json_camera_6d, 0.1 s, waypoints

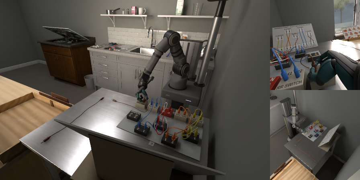R 59 75 841, 39 84 -36, -84 16 -52, 1, tips 18 30 90, 16 48 91, 6 38 52. Base. Camera 621, 1 -87 -49
{"arm": {"position": [0.059, 0.075, 0.841], "rotation": [0.382, -0.510, -0.771, -0.837, 0.164, -0.523], "gripper": 0.001, "thumb": [0.018, 0.030, 0.090], "index": [0.016, 0.048, 0.091], "middle": [0.006, 0.038, 0.052]}, "base": [0.000, 0.000, 0.000]}

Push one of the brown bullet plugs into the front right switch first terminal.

{"arm": {"position": [0.059, 0.082, 0.846], "rotation": [0.423, -0.515, -0.746, -0.829, 0.112, -0.548], "gripper": 0.000, "thumb": [0.017, 0.047, 0.080], "index": [0.020, 0.030, 0.078], "middle": [0.006, 0.038, 0.052]}, "base": [-0.001, 0.001, 0.000]}
